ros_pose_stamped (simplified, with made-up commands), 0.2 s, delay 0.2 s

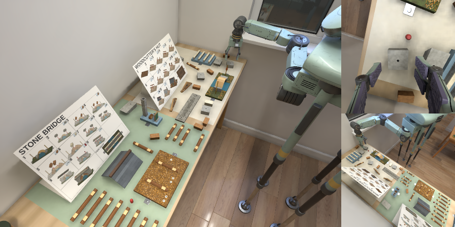R 714 -282 74, 0 1 -100, 82 58 0, 65. Base. Camera 102 983 887, 48 -50 -72, -72 -69 0
pose: {position: {x: 0.7142, y: -0.2818, z: 0.0745}, orientation: {x: -0.461, y: -0.888, z: -0.002, w: 0.001}}
gripper: {position: 0.0646}
base: {forward: 0.0000, left: 0.0000, turn_left: 0.000}

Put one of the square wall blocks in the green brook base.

pose: {position: {x: 0.7144, y: -0.2810, z: 0.0618}, orientation: {x: -0.461, y: -0.888, z: -0.002, w: 0.000}}
base: {forward: 0.0001, left: 0.0000, turn_left: 0.000}
